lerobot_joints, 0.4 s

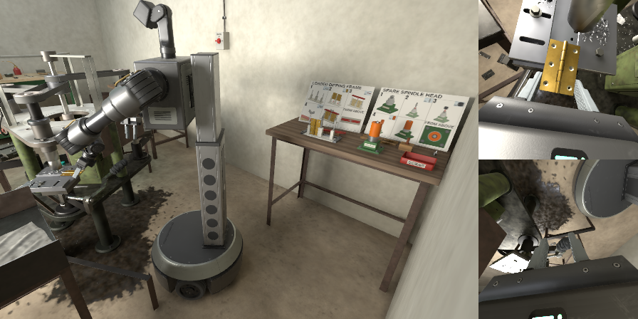R joints 89 44 -111 127 -57 -14 88, 404 -210 804, 5 26 -97, -98 19 0, 40. L joints 58 4 -90 70 -47 -62 -42, 612 23 682, 61 7 -79, 12 -99 0, 61. Torso joints 686. Base. Camera -316 1129 1330, 5 -90 -44, -100 -5 0
{"right_j1.pos": 88.5, "right_j2.pos": 44.1, "right_j3.pos": -111.2, "right_j4.pos": 127.1, "right_j5.pos": -57.0, "right_j6.pos": -13.8, "right_j7.pos": 88.3, "right_grip.pos": 36, "left_j1.pos": 58.0, "left_j2.pos": 4.0, "left_j3.pos": -89.8, "left_j4.pos": 70.0, "left_j5.pos": -47.4, "left_j6.pos": -62.5, "left_j7.pos": -42.5, "left_grip.pos": 56, "t1.pos": 686.0, "forward.pos": 0.0, "left.pos": 0.0, "turn_left.pos": 0.0}

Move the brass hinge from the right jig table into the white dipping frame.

{"right_j1.pos": 91.1, "right_j2.pos": 50.8, "right_j3.pos": -108.7, "right_j4.pos": 126.8, "right_j5.pos": -52.5, "right_j6.pos": -0.7, "right_j7.pos": 92.4, "right_grip.pos": 36, "left_j1.pos": 59.8, "left_j2.pos": 13.7, "left_j3.pos": -93.1, "left_j4.pos": 93.1, "left_j5.pos": -50.9, "left_j6.pos": -62.8, "left_j7.pos": -44.6, "left_grip.pos": 52, "t1.pos": 685.5, "forward.pos": 0.3, "left.pos": 0.0, "turn_left.pos": 0.0}
